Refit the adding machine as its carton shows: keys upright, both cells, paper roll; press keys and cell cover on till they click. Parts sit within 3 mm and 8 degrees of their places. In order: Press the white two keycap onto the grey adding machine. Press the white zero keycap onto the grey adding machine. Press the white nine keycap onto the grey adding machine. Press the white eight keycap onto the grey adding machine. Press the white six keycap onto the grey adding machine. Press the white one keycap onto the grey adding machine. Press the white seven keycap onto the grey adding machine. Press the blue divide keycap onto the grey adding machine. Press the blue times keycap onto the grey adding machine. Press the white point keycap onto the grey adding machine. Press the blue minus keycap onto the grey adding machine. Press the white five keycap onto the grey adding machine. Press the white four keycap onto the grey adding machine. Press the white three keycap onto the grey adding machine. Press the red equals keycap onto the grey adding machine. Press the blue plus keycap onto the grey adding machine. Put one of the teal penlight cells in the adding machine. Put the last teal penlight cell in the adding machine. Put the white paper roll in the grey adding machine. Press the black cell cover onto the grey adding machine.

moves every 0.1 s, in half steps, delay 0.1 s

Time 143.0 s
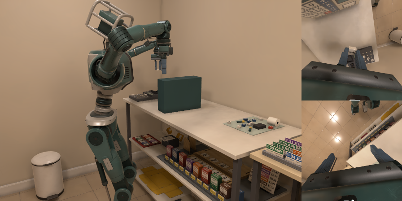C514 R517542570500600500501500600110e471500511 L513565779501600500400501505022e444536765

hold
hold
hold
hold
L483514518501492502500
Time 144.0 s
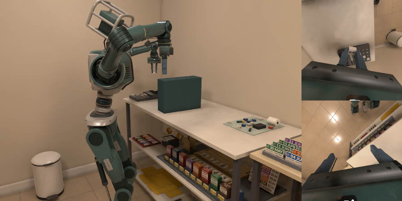C514 R517542570499600500501500600110e471500511 L502574790498600503400499493022e434532764

L425564580507482503500
L425566580507484500500
L426568577507484500500e482506497
L426570577507482503500
L429574575507482503500
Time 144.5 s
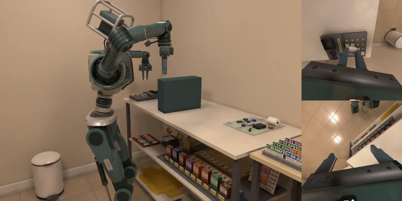C514 R517542570499600500501500600110e471500511 L482592812496600508403498477022e425530762

L431578574508482502500
L435584569507482500500
L442588562507482500500
L461580543504484500500
L481564522503484498500
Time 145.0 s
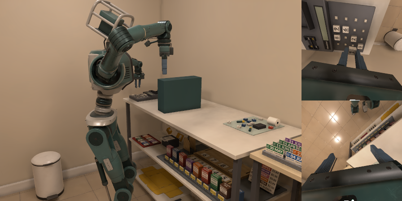C514 R517542570500600500501500600110e471500511 L463613831493599513408498461022e430535763

L493540507502488499500
L499520503502494499500
L502510499
hold
hold
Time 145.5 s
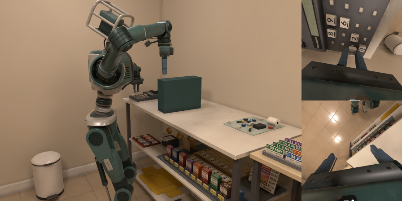C514 R517542570499600500501500600110e471500511 L461623834492599515412500453022e436538764

hold
hold
hold
hold
hold
hold
L502500499
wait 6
L500512500
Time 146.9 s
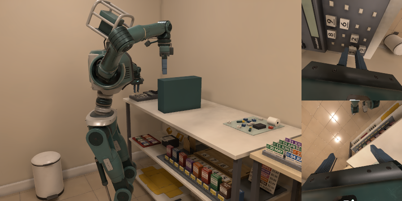C514 R517542570499600500501500600110e471500511 L461623834492599515412500453022e436538764

L499520503498500501500
L501522502
L501520502
L500518500
L500518500
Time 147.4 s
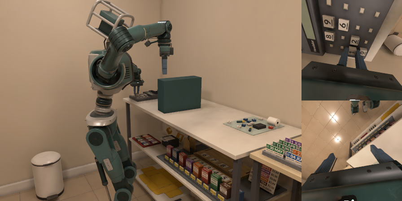C514 R517542570499600500501500600110e471500511 L461628834492599514411499454022e439539765

L500524500
L499532498498500501500
L499532498
L501532497
hold
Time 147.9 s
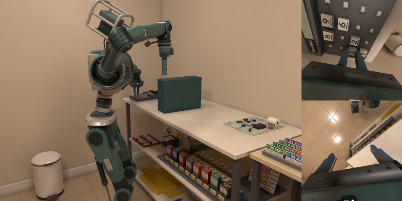C514 R517543569500600501501499600110e471500511 L461629834492599515412500453022e442540765

L500506504500500500500
R500500504
hold
hold
hold
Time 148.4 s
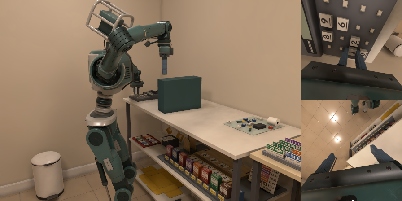C514 R517543570500600500501500600110e471500511 L460630834492599514412500453022e442541765

hold
L501504502
L500502500
hold
hold
hold
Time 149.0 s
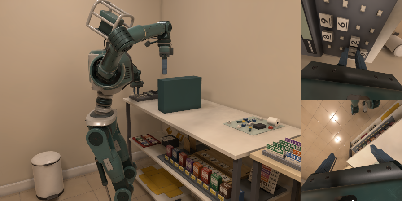C514 R517543570499600500501500600110e471500511 L460630834492599514412500453022e441540765

L500502500500500500510
L500502500500500500503
hold
hold
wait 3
L499492498
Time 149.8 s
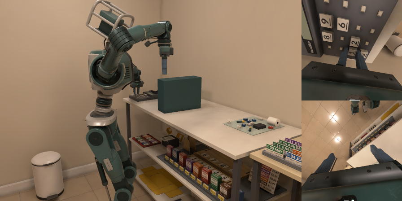C514 R517543570499600500501500600110e471500511 L461630834492599514412500453024e441540765

L499482498
L501464497
L508450490500502500500
L526432477498512501500
L544418461497522502506
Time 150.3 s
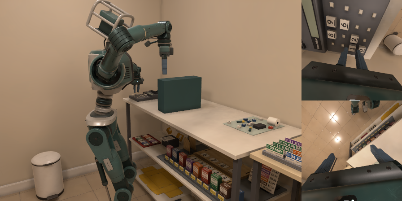C514 R517543570499600500501500600110e471500511 L463619832492599514410499456025e433536764

L559412444494526502500
L569416433494526502500
L578424425494526502500
L580430421493526500500
L583436417493526500500
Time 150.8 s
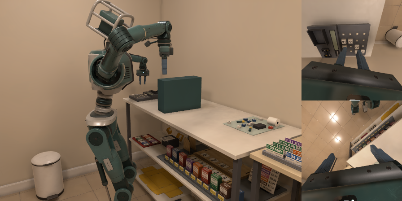C514 R517543570499600500501500600110e471500511 L479599816494599512403497476031e427531762

L583438417493526500500
L586442415493526500500
L587444417493526500500
L587446417493526500500
L586446415493526497500
